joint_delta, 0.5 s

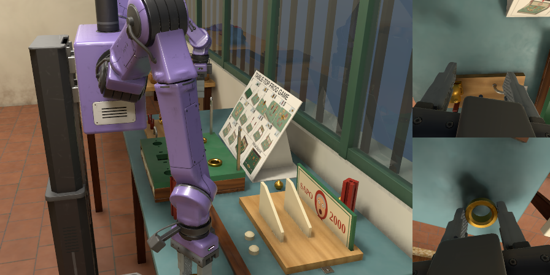R joints 165 47 -64 123 -29 -10 -70, 177 -541 32, 0 0 -100, 52 -85 0, 45. L joints 163 35 -10 123 -35 -49 18, 401 368 172, 0 0 -100, -20 -98 0, 70. Torso joints 785. Base. Camera 30 -1231 653, 22 90 -38, 97 -24 0

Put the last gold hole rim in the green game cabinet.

R488308657628586450624490 L501499499501500501500500 B500500500
